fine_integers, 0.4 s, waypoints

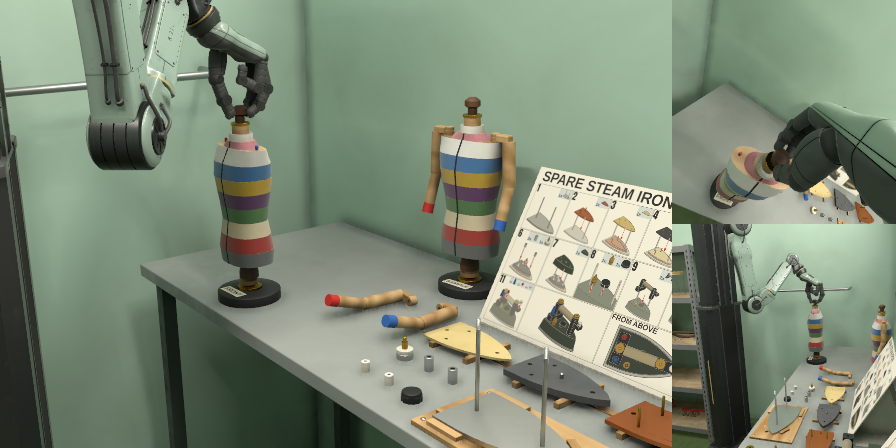R 320 332 374, 0 -1 -100, 96 26 0, 19, tips 16 35 148, 32 74 150, 8 73 149, -14 52 67. Base. Camera 43 -1259 598, 27 93 -27, 96 -28 -2
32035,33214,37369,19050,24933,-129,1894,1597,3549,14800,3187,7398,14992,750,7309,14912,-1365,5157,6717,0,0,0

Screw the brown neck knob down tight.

32048,33234,36846,18930,25050,-180,385,3199,6230,13907,2856,5847,14481,688,6410,14511,-1361,5101,6727,2,0,-1
